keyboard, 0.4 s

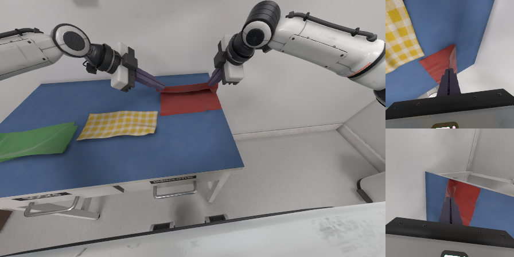R 76 294 467, -25 82 51, 9 55 -83, 2. L -125 294 442, 58 71 40, -11 -42 90, 2. Base. Head -7 52. Camera 1148, 0 78 62, 100 0 0

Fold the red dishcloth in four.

R> d4 f26 s24 z2 L> d4 f26 s24 z2
